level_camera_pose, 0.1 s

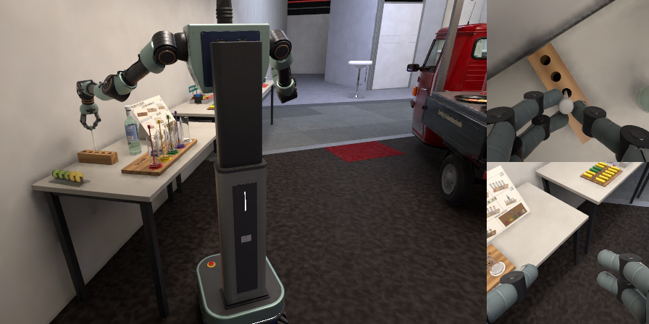R 23 132 1858, -39 64 66, 86 0 50, 57, tips 0 -38 145, 12 37 146, -12 36 146. L -856 416 1582, -21 95 23, 75 0 66, 4, tips 0 11 146, 12 -13 148, -12 -6 146. Base. Camera 1430, -1 38 93, 100 2 0
R506533714461564566586500550057t500500500i500500500m500500500 L286604646479595523575500566004t500500500i500500500m500500500 B500500500

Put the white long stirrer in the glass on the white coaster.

R506533714461564566586500550058 L286600646479595523575500566000t500497499i500506498m500499500
